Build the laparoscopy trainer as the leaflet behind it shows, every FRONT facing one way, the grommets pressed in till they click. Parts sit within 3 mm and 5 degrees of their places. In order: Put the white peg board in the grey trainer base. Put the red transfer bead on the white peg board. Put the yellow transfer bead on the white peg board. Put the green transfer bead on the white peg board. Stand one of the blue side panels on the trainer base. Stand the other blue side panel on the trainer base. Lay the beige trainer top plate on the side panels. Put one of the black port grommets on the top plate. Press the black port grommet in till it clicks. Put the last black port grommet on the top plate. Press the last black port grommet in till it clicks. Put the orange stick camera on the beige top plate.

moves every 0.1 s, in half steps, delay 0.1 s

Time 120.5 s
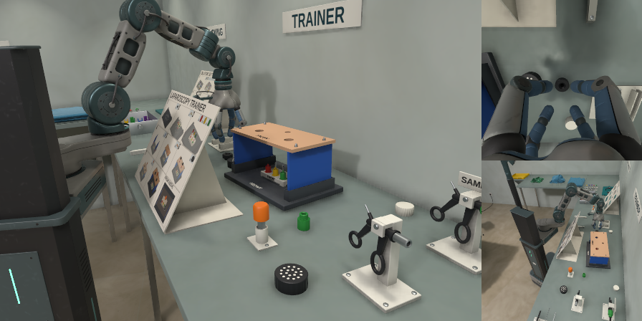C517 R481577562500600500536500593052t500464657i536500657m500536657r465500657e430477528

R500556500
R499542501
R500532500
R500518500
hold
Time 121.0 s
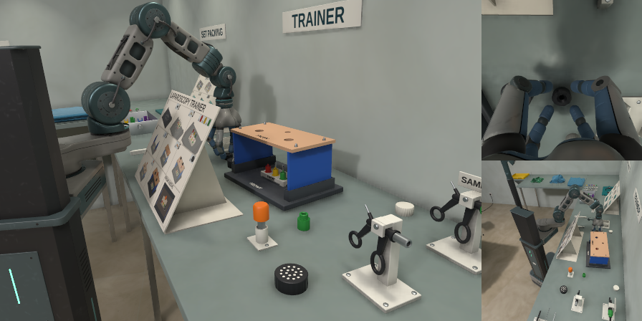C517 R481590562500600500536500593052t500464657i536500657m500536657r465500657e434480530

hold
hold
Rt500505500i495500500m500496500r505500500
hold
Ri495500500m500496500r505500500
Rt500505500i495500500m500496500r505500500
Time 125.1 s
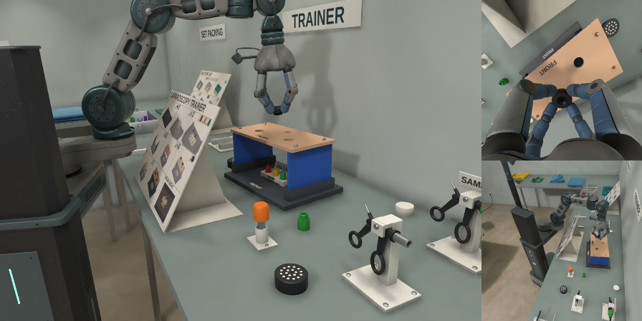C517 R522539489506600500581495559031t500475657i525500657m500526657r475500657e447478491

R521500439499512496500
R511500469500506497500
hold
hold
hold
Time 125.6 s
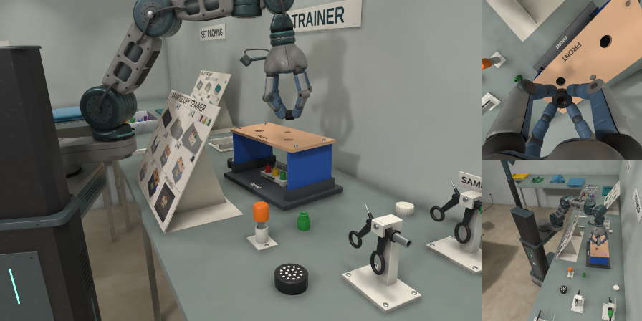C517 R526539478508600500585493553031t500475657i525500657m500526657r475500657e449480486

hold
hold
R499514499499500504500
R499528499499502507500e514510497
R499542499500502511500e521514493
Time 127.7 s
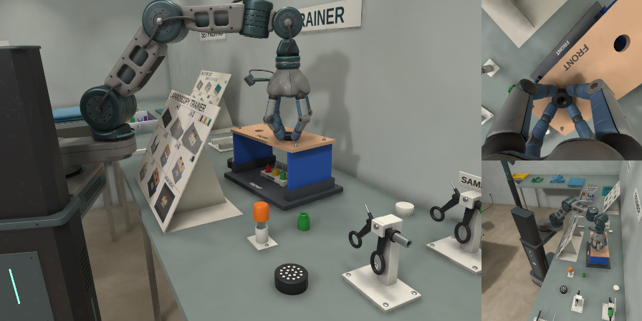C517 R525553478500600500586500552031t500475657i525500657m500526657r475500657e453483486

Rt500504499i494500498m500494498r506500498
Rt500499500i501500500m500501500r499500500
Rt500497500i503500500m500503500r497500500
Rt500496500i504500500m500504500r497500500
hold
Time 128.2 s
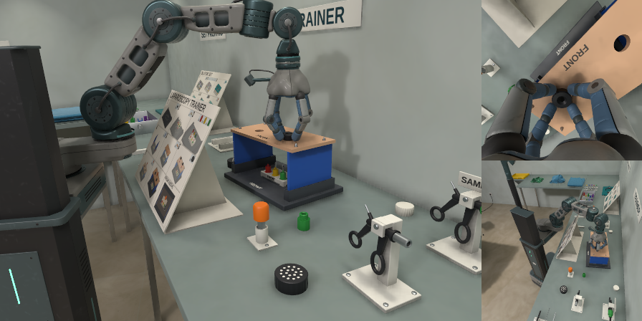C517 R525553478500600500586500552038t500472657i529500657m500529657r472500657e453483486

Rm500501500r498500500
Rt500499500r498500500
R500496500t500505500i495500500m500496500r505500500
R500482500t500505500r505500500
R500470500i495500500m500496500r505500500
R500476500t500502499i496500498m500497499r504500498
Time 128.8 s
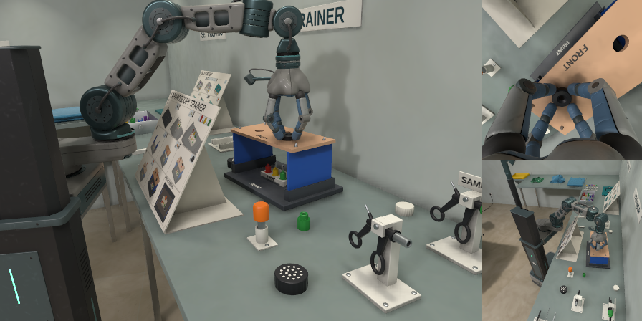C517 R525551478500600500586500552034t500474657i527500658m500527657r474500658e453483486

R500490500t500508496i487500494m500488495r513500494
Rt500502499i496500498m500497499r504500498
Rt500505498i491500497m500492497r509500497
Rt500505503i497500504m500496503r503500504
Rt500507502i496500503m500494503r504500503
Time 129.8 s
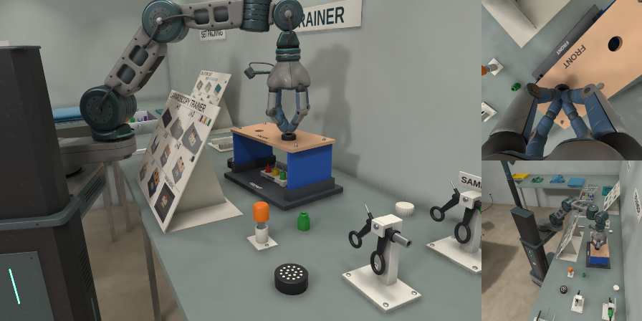C517 R525549478500600500586500551005t500488655i510500655m500512655r490500655e453483485

Rt500500501i501500500m500500501r499500500
Rt500499501i502500501m500501501
Rt500498501i503500502m500502501r498500502
Rt500501500i499500500m500498499r501500500
Rt500506497i491500496m500490495r510500496
Rt500499501i502500501m500501501r498500501
Rt500501500i499500500m500499500r501500500
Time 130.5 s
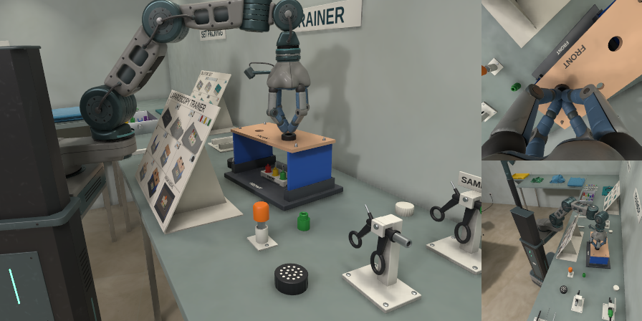C517 R525549478500600500586500551008t500486657i513500657m500514657r488500657e453483485

Rt500498501i504500502m500503501r497500501
Ri502500501m500501501r498500501
hold
R500502500
R500508500
R500512500
R500512500
R500512500
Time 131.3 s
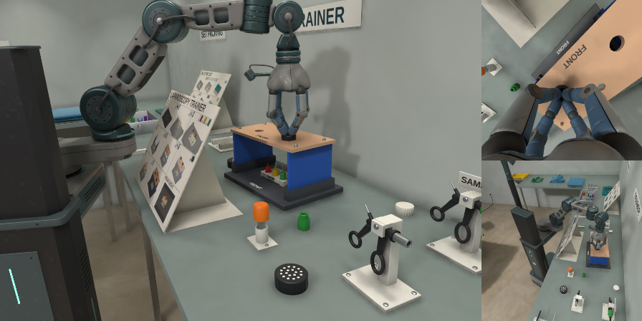C517 R525550478500600500586500552009t500486657i514500657m500514657r486500657e453483486

R500516500
R500520500
R500524500t500501501
R500530500t500501500i499500500m500499500r501500500
R500534500t500504498i493500497m500492496r508500496
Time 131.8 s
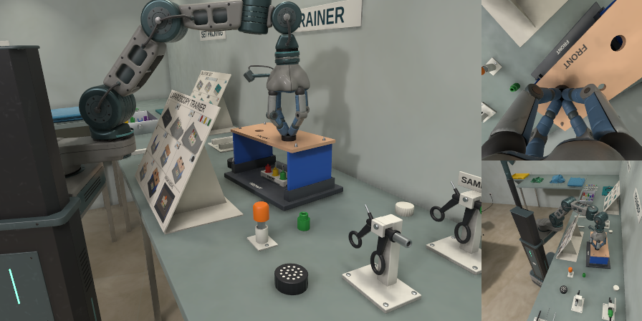C517 R525550478501600500586499551009t500486657i514500657m500514657r487500657e453483486

R504502501500500500500t500508496i487500493m500485493r514500493
R503502500t500509495i486500492m500484492r514500492
R503500500500500500500m500487493
R496500499i489500494
Rt500506497
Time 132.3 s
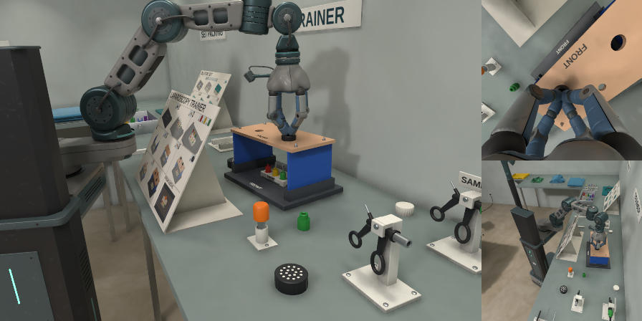C517 R525551478501600500586499552002t500489655i510500655m500511656r490500655e453483486

hold
Rt500495502i506500502m500506502r493500502
R499488507500498500500t500483502i518500502m500518502r481500502
R497470520500496497500t500477502i525500502m500524502r475500502
R493468552500490497500t500481501
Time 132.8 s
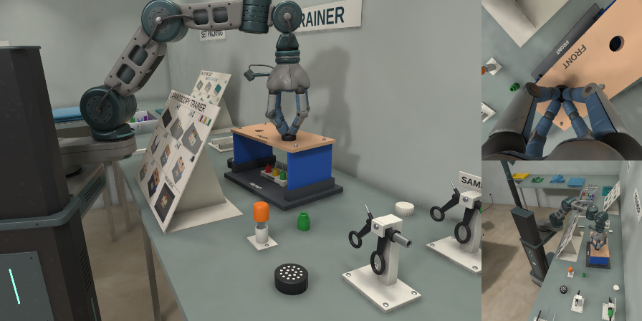C517 R525549479501600500585499552022t500479657i520500657m500520657r480500657e453483486

R491482592500484497500m500511500
R489496622500478500500
R488500632500476500500
R485500629500476500500
R486500627501476499500
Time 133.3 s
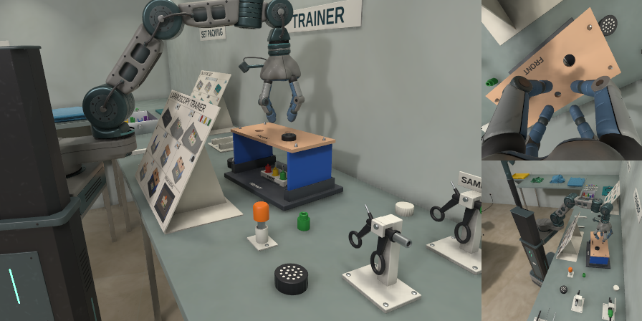C517 R523546509502600500574498567052t500464658i535500657m500535658r465500658e449481500

R485500629500474497500
R484500627500474497500
R472500627501476499500
R462500623501476499500
R453500619501476499500
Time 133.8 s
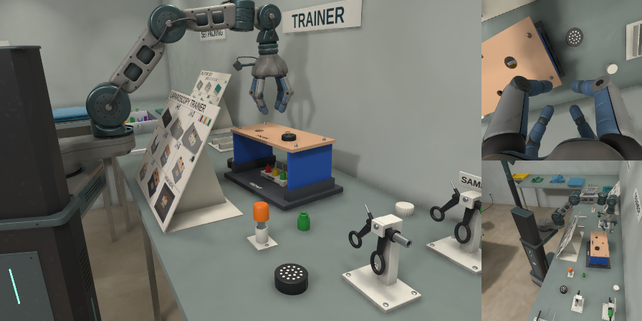C517 R517546541504600501557497582052t500464658i536500657m500535658r465500658e447483516

R445500618501476499500
R443500615501476499500
R441498613501476499500
R441498613501476499500
R443500615503478497500
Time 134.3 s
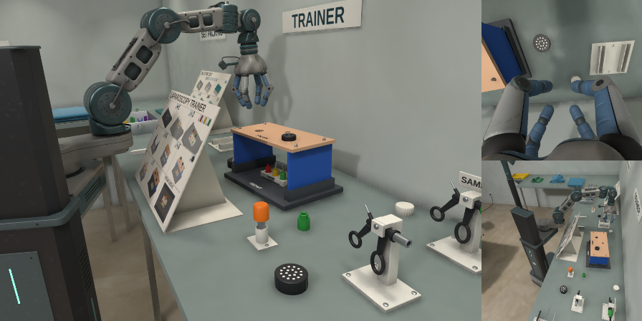C517 R503546572505600503538496592052t500464658i536500657m500535658r465500658e439484530

R437502612503478497500
R430500608503476497500
R418500599501476499500
R411500592500476500500
R406500590500476500500
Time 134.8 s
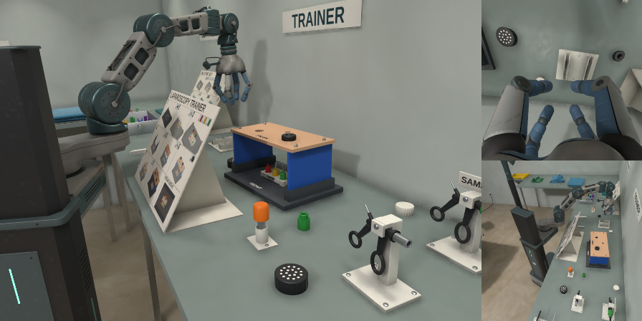C517 R484546599505600505518494598052t500464658i536500657m500535658r465500658e430486544

R404500588501476499500
R404500585503478500500
R404500585503478500500
R406506584504476499500
R406516584504476499500
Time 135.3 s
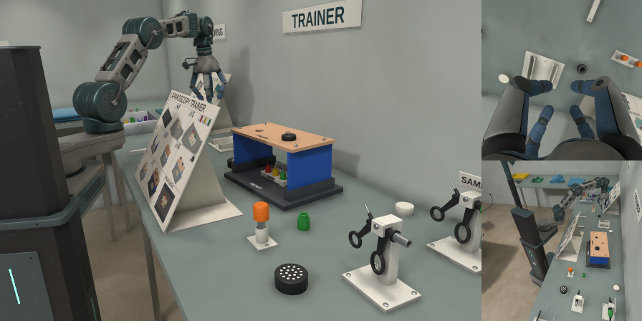C517 R459546622505600508497492600052t500464658i536500657m500535658r465500658e419487555

R427544565499480501500
R459580541489486506500
R485594518487490507500
R496580507489494506500
R500546500494496503500
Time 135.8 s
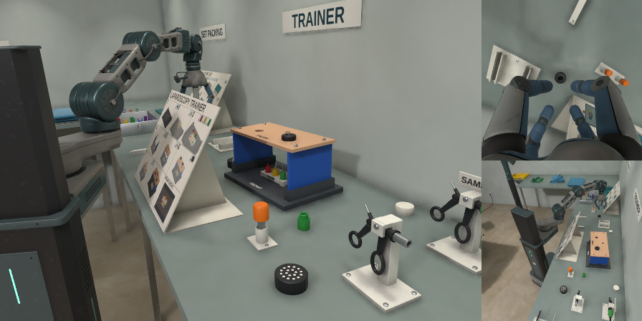C517 R449564632500600501485499599052t500464658i536500657m500535658r465500658e416498567

R500520500
R501502499500500500500
hold
hold
R501526501
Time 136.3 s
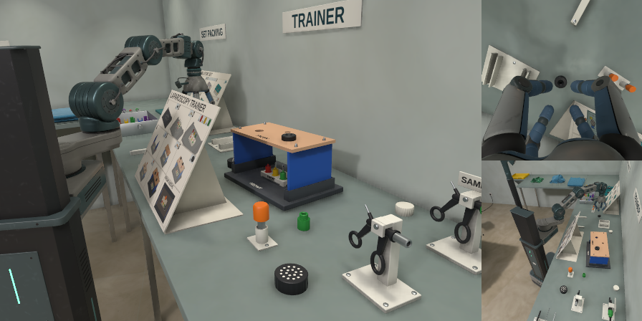C517 R449566632500600500484500599052t500464658i536500657m500535658r465500658e417499567

R504552501e513514501
R506572503
R507578501
R501570501
R500556500
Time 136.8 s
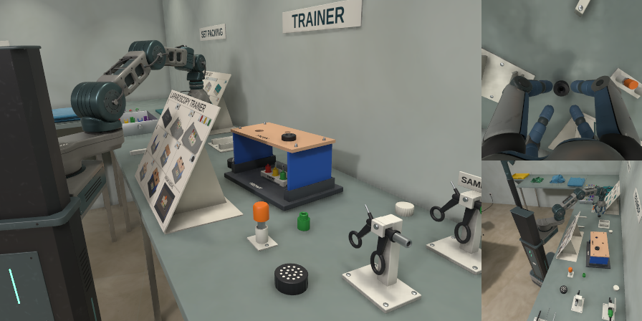C517 R450583632500600500484500599052t500464658i536500657m500535658r465500658e419504569

R501542499
R501532499
R500518500
hold
hold
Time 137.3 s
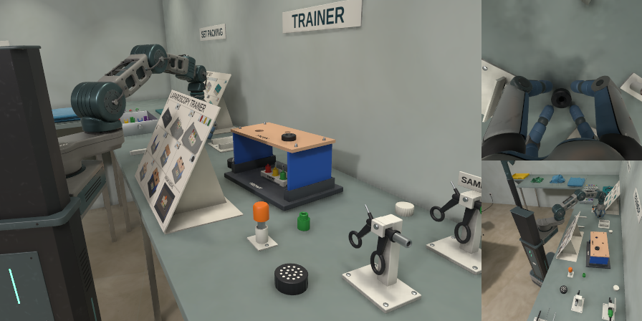C517 R450590632500600500484500599052t500464658i536500657m500535658r465500658e420506569

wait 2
Rt500506500i495500500m500495500r505500500
hold
Rt500506500i495500500m500495500r505500500
Rt500506500i495500500m500494500r506500500
Rt500506500i495500500m500495500r505500500
Rt500506500i495500500m500495500r505500500
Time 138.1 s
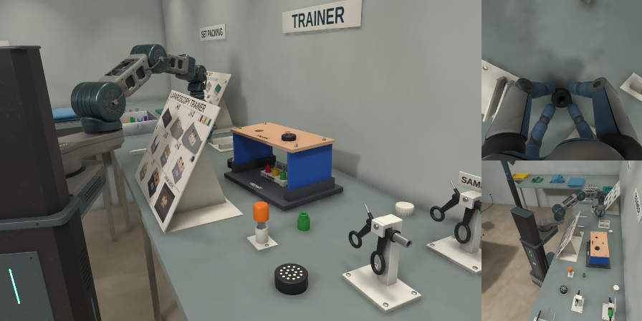C517 R450590632500600500484500599037t500473658i529500657m500529658r471500658e420506569

Rt500501500i495500500m500499500r506500500
Rt500504498i496500499m500495498r505500498
Rt500510495i487500494m500485493r514500493
Rt500516492i479500489m500476488r522500488
Rt500517492i476500487m500474487r524500487
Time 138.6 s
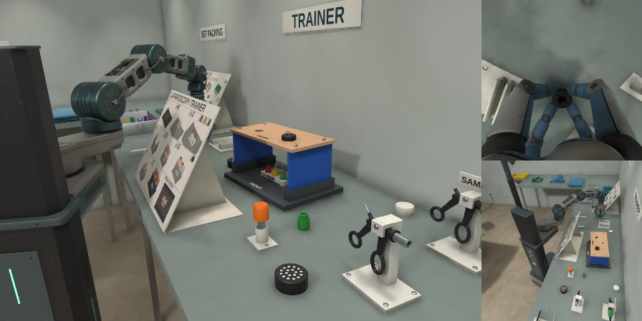C517 R450590632500600500484500599032t500476657i526500657m500527657r475500657e420506569

Ri477500488
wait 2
R500472500
R500442500
R500408500
R501388499501502499500
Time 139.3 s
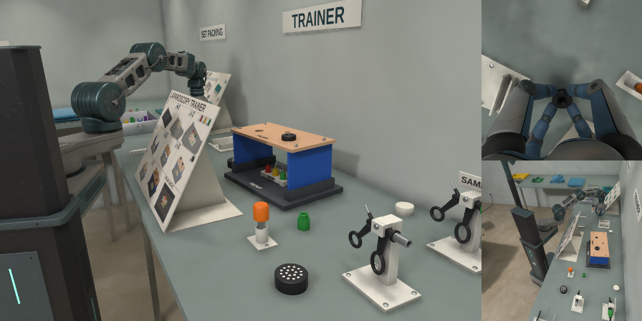C517 R450582632500600500484500599031t500476657i525500657m500526657r475500657e419503568

R507378490504506499500
R518384476507508496500
R546414447506512497500
R572450422500518500500
R589476408497522503500
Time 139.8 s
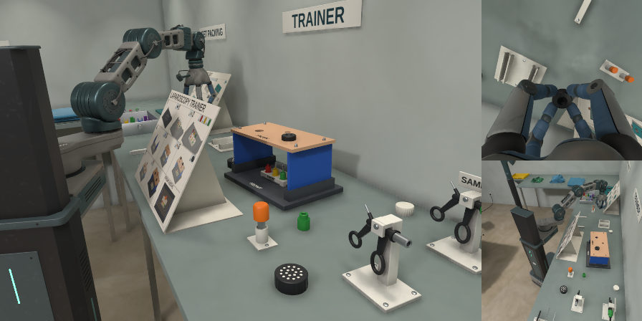C517 R456555625503600504492496600031t500476657i525500657m500526657r475500657e420491558

R587484406494522503500
R584486406496522501500
R584486406499522501500
R584486401499524501500
R576484395499524501500
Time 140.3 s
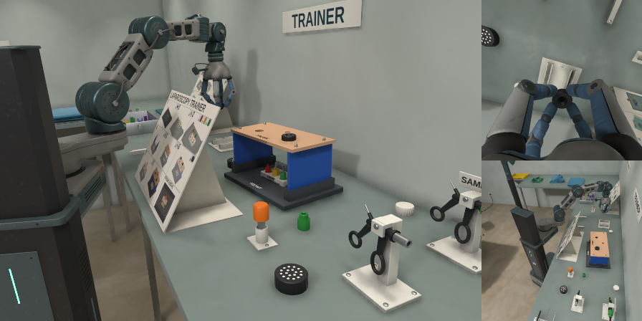C517 R479551600501600502512498599031t500476657i525500657m500526657r475500657e430485544

R564484392499522501500
R559484387496522501500e525478435
R556484384496524501500e524480436
R556486384499524501500e518482439
R550484384500524500500e514484441
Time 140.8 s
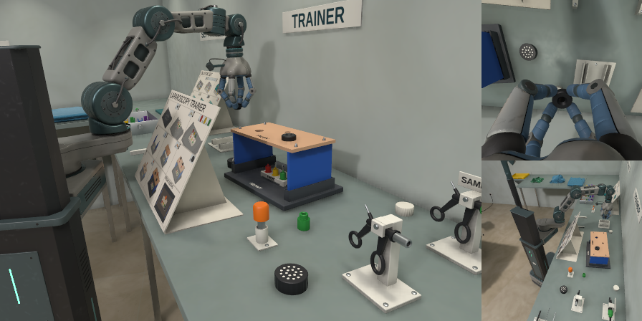C517 R495547571500600500533500595031t500476657i525500657m500526657r475500657e436480527

R547484384500524500500
R539484378500524500500
R530484375499524501500
R521482374497524500500
R518484374499526499500
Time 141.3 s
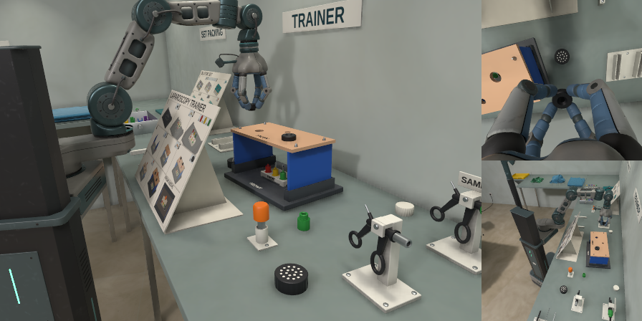C517 R505543539500600500552500585031t500476657i525500657m500526657r475500657e437475512

R516484375500524500500
R515484383500524500500
R512488405499520501500
R508492432500514500500
R504496465
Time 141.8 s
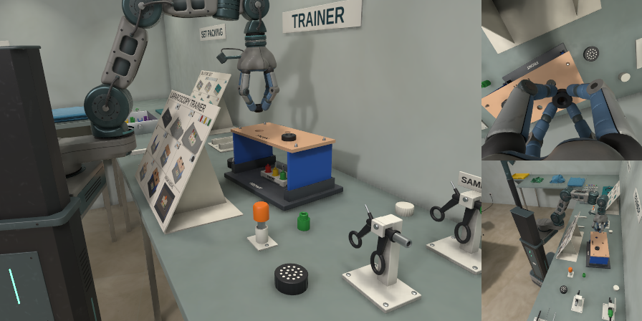C517 R508540512500600500567500574031t500476657i525500657m500526657r475500657e436473501

hold
R500500500497500500500
hold
hold
hold
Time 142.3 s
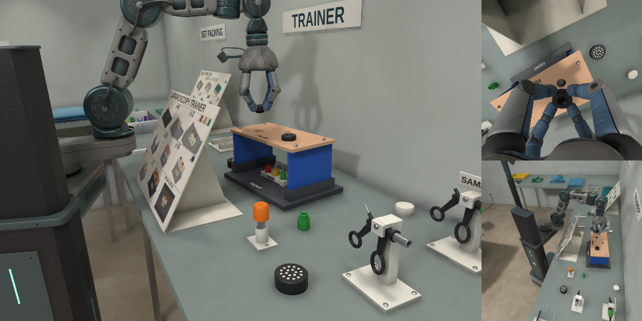C517 R508539508500600499569500572031t500476657i525500657m500526657r475500657e437473499

R497516500
R494534500501498501500
R494542497
R496542496t500515493r523501488
R497536500r523501488
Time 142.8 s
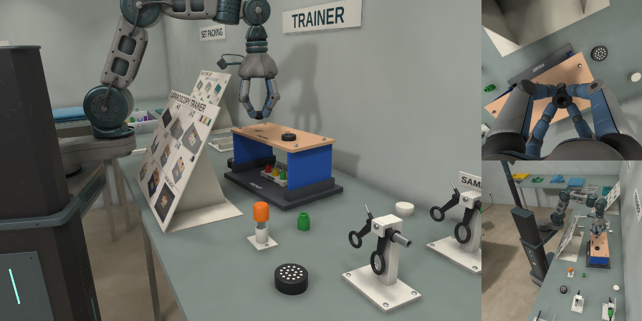C517 R508546507500600500569500573031t500476657i525500657m500526657r475500657e437473499

R499528501r523501488
R500516500i476501487r523501488
hold
hold
hold
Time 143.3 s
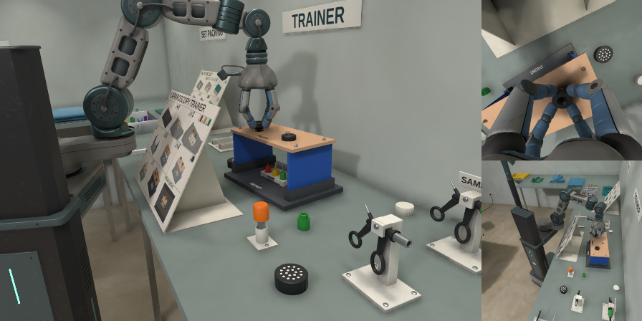C517 R507551507500600500569500573031t500476657i525500657m500526657r475500657e437473499

R500502500
R499506499501502499500
R497510500
R497510500
R500508500
hold
